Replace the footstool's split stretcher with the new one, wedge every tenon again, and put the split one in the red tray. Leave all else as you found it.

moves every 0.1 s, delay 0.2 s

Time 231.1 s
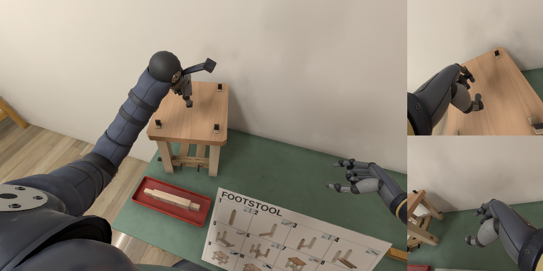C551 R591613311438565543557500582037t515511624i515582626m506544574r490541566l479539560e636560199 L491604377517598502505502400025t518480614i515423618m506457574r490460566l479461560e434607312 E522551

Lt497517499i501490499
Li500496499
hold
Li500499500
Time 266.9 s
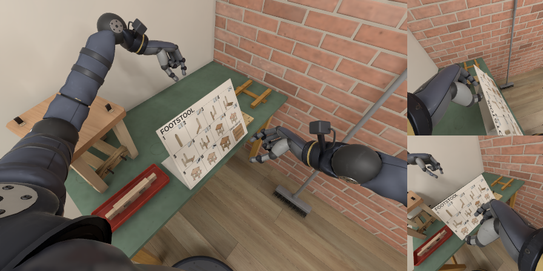C551 R537603326423564507517509598037t515511624i516582626m506543574r490540566l479539560e632561248 L482588391542588477436511424011t515472625i515435626m507457574r490460566l478461559e415585322 E522551

B501500516
B500500526
L497499498 B500500536
B500500545
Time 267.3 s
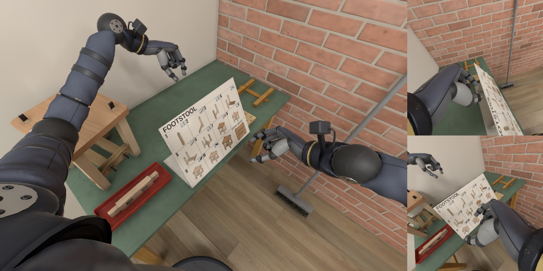C551 R537604326423563507517510598037t515511624i516582626m506543574r490540566l479539560e631561247 L482588391542588477436510424011t515472625i515435626m507457574r490460566l478461559e414585321 E522551

R498499500 L498500500 B500500553
B500500560
L499500501 B500500566
R499500500 B500500572
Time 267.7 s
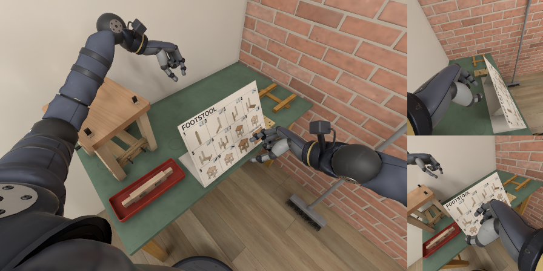C551 R537603326423563507516509598037t515511624i516582626m506543574r490540566l479539560e631561251 L482588391542588477436510424011t515472625i515435626m507457574r490460566l478461559e412585319 E522551

B500500576
B500500580
B500500581
L500500499 B500500582
